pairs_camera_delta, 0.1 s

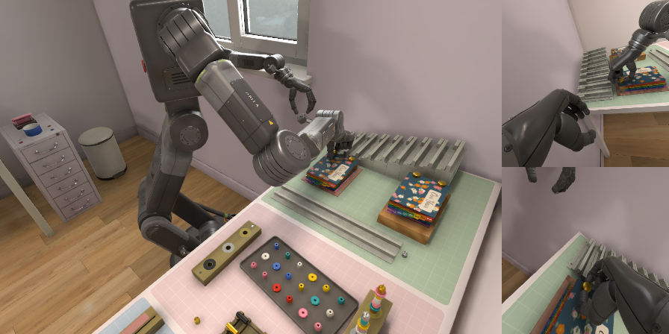R 300 -44 1027, 10 77 63, 61 -55 57, 6, tips 18 32 106, 18 62 108, 7 44 63, -10 42 56, -22 41 52. L 207 -228 1157, 11 96 26, -92 0 39, 31, tips 15 -24 124, 21 -70 125, 4 -69 125, -12 -70 122, -28 -72 109. Base. Camera 644, -7 -79 -60

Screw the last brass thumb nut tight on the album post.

R: position x=+0 y=+0 z=+0 rotation rx=+1.8 ry=+20.3 rz=+15.3 grip=-6 thumb thumb_x=+0 thumb_y=+3 thumb_z=-1 index index_x=+1 index_y=-7 index_z=-3 middle middle_x=+0 middle_y=+0 middle_z=+0 ring ring_x=-1 ring_y=+1 ring_z=-1 little little_x=+0 little_y=+1 little_z=-1 | L: position x=+0 y=+0 z=+0 rotation rx=+0.1 ry=+0.0 rz=+0.0 index index_x=+0 index_y=+0 index_z=+0 middle middle_x=+0 middle_y=+0 middle_z=+0 little little_x=+0 little_y=+0 little_z=+0 | base forward=+0 left=+0 turn_left=+0.0
